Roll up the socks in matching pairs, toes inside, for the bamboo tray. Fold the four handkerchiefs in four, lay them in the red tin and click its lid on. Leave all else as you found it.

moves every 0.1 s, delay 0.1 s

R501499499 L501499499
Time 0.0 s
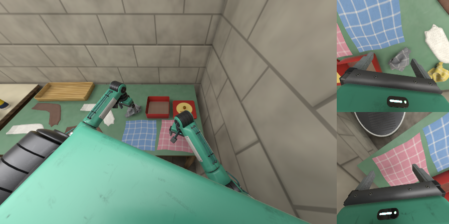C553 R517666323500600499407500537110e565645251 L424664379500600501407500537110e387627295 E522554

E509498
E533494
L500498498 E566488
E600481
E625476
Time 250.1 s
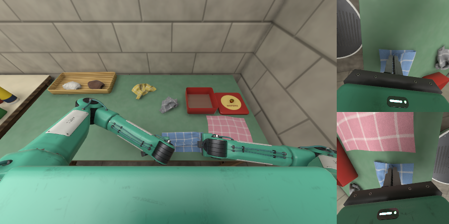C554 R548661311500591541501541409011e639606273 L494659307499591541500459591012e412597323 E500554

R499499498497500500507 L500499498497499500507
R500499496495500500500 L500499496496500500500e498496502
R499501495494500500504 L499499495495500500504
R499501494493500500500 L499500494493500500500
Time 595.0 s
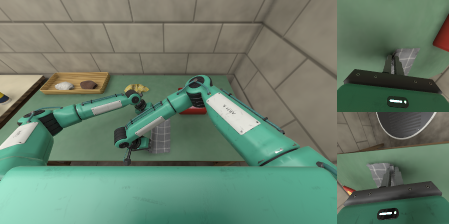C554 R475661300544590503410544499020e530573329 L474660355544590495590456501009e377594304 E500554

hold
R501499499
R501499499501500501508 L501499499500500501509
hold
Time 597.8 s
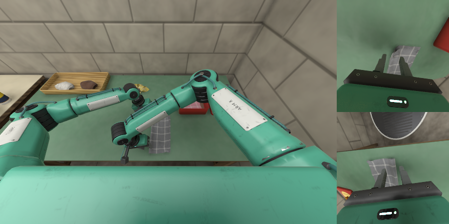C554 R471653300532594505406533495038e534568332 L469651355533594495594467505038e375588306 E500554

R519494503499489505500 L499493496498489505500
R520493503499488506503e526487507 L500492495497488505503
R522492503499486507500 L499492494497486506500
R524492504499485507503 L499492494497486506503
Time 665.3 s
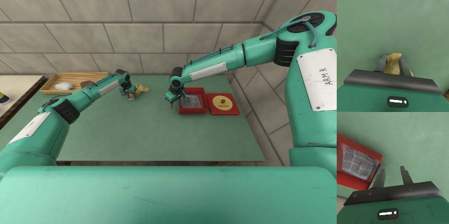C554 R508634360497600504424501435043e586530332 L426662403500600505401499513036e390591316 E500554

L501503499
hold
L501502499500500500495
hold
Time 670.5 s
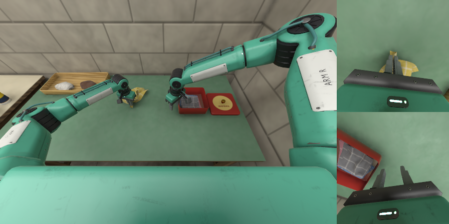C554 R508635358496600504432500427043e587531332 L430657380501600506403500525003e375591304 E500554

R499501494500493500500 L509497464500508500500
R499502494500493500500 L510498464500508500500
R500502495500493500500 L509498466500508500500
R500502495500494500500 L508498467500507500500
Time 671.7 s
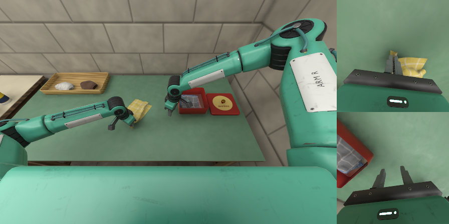C554 R504639350494600503455500411043e585534333 L440656337505600508417500556003e359589286 E500554

R494504492500494500500 L506499467500508500500
R495504493500495500500 L506499469500508500500
R496503493500496501500 L506499473500507500500
R496503494500496501500 L505499477500505500500
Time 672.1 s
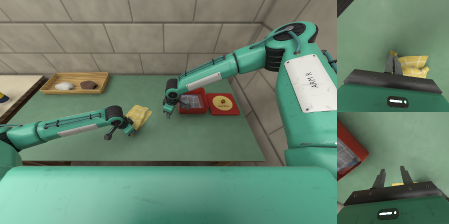C554 R501641348494600502462499407043e583535334 L443656324507599508424500565003e356589282 E500554

R497503495501497500500 L504499481500504500500
R498502496501498500500 L503500486500503500500
L502500492500502500500
hold
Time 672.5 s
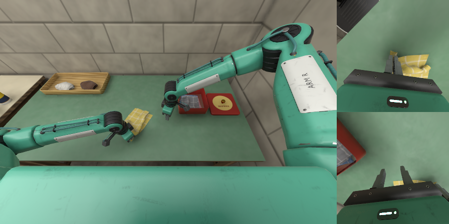C554 R500643346493600502466500406043e581536335 L444656317507599507428500569003e355589279 E500554

hold
hold
R500499499
hold
hold
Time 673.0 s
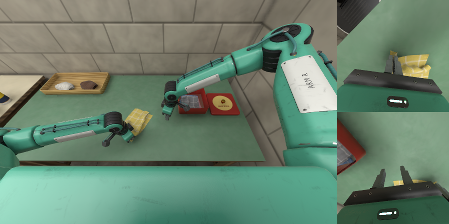C554 R499643346493600502466500406043e581536335 L444656317507599507428500570003e355589279 E500554

hold
R500499499
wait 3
R501499499500499500500 L500499498501500500510
L500499498501500500515
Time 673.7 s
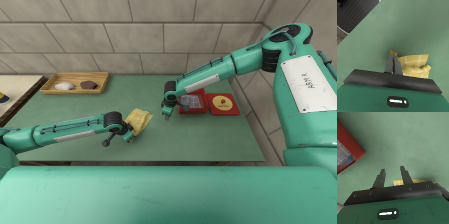C554 R499643346493600502466500406043e581536335 L444656317507599507428500570003e355589279 E500554

R501499500 L500500497
L501500497500500500509
hold
R500500500 L500499498500500500509
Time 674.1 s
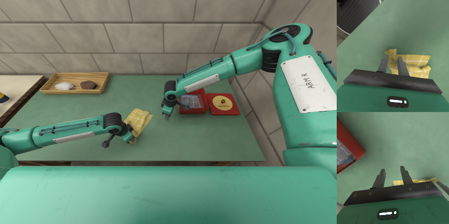C554 R499643346493600502467500406043e581536335 L444656316507599508428500570028e355589278 E500554

L499500498
R500499500 L499499498
R499499500 L498493499500502500500
R497500501500501501500 L496485501500504500504
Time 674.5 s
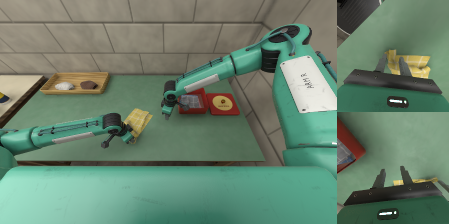C554 R499643347493600502467500406043e581537335 L443656316508599508428500570037e354589278 E500554

R494500502 L494476503500506500500
R491500503501502501500 L492471505500508500500
R490500503 L492473506500510500500
R490501502500502501500e489502502 L493480507500511500500
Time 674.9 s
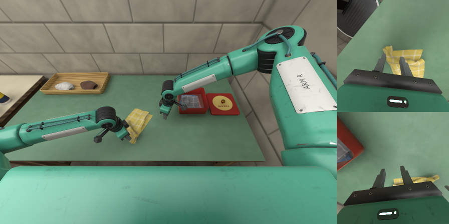C554 R496643348492600503465500406043e579538335 L440646318508599507436500577041e352583277 E500554

R491501502 L494488509500511500500
R491501502501501501500 L495494511500511500500
R490501502 L496497515501513500500
R490501502 L496498518501514499500e501494506
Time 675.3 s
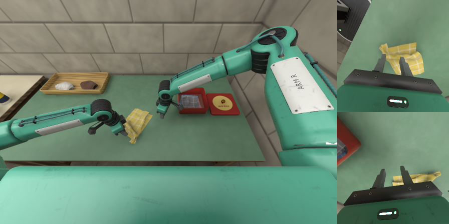C554 R491644349491600503463500407043e575538336 L437642322510599505449500586041e350579277 E500554

R490501502500501501500 L496498522500515499500
R490502501 L496498524500516500500
R489502501 L497498526501517500500
R489502502501501501500 L498498526501517499500
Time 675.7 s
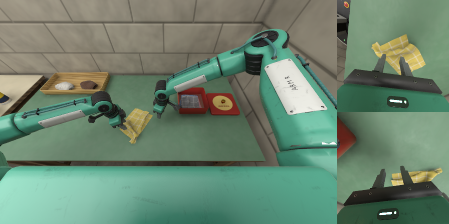C554 R487645350491600503462499407043e571540336 L435642332512599503471500596041e351577280 E500554

R488501502 L497498527500517499500
R488502502 L498498527500518499500
R489503502 L498499527501517500500
R489503501500501501500 L499499526501515500500
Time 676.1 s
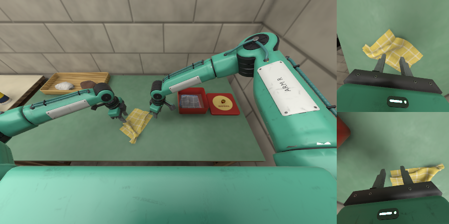C554 R481646351490599504462500408043e567542337 L434641344514599500496500600041e354578285 E500554

R489502502e487505501 L500499524501514500500
R488503502501501501500 L501499522501514499500
R487505502 L502502521500513500500
R486507502500501501500 L504506520500512500500
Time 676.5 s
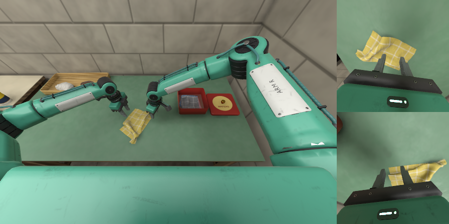C554 R476649353489599505460500408043e562545337 L433642354514599498517499599041e358579291 E500554

R485507504500501501500 L507511520500511500500
R485509504501501501500 L508516520501511500500
R485510502501501501500 L510518519501511500500
R487509502501502501500 L509518516501509500500
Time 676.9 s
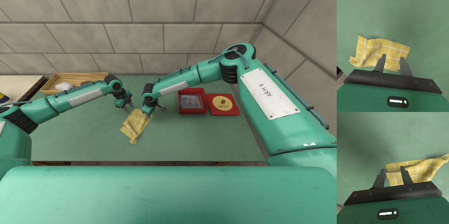C554 R469652354488599505459500409043e556550337 L436648363514599496534500594041e364581298 E500554

R489507502 L508514513500507501500
R492505501e488506499 L506510509500505501500
L504505505501503500500e506501507
hold
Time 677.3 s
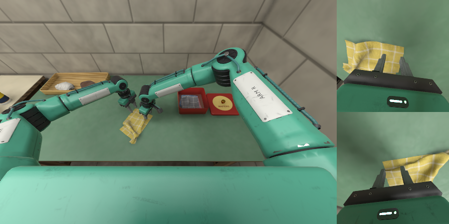C554 R464655355488599506458500409043e551552336 L438653368513599494543500590041e370584303 E500554

R501498499
hold
hold
hold
hold
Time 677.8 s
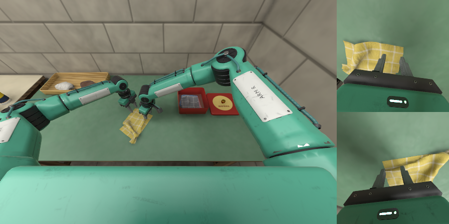C554 R464655355487599506458500409043e551552336 L439653369513599495543499590041e371584303 E500554

R502499499
hold
hold
hold
R501504499 L501503499
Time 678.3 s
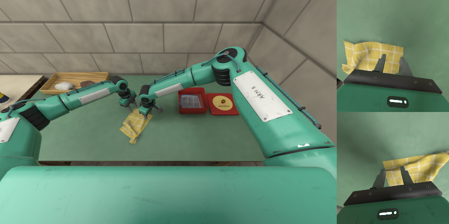C554 R465655355487599506458500409043e551552337 L439653369513599495543499590041e371584303 E500554

R501508499 L500508500
R502512499 L500513500499499501500
R502513500 L500514500
R501513499500499500500 L500512499
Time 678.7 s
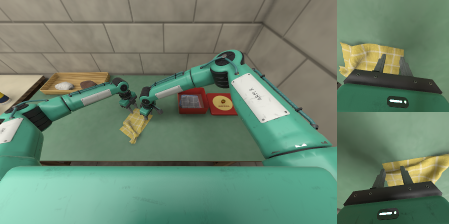C554 R465659355488599506458500409043e551554337 L439657369512599494542500591041e372585304 E500554

R501510499 L500509499
L500505499
hold
L501499499500499500500
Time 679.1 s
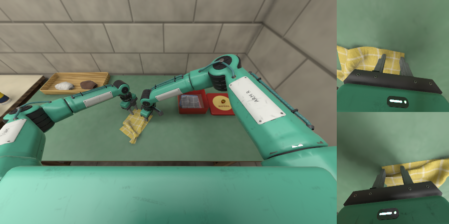C554 R465662355488599505458500409043e550558336 L438661369512599494542500591041e372587303 E500554

hold
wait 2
R501500499 L501500499
R501502499 L501502499
R501502499 L501503499
